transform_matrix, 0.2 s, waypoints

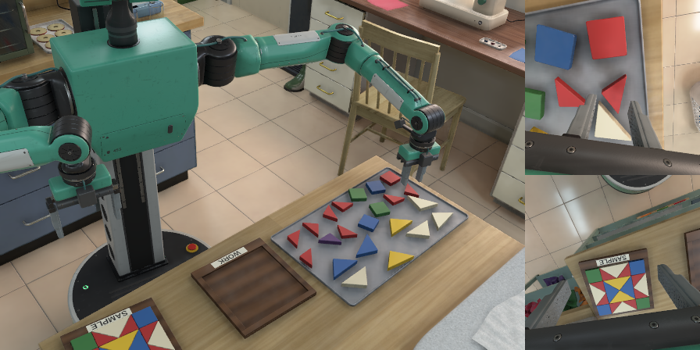R 443 -233 1042, 0 0 -100, 0 100 0, 110. L 476 688 839, 0 0 -100, 15 99 0, 41. Base. Camera 1350 -375 1853, -67 41 -62, 50 86 4
right matrix: -1.000 0.000 -0.002 0.443 0.000 1.000 -0.001 -0.233 0.002 -0.001 -1.000 1.042; gripper: 0.110
left matrix: -0.989 0.150 0.000 0.476 0.150 0.989 0.000 0.688 0.000 0.000 -1.000 0.839; gripper: 0.041
base: 0.000 0.000 0.000

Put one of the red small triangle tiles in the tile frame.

right matrix: -1.000 0.000 -0.002 0.443 0.000 1.000 0.000 -0.233 0.002 0.000 -1.000 1.042
left matrix: -0.989 0.149 0.000 0.477 0.149 0.989 0.000 0.688 0.000 0.000 -1.000 0.835
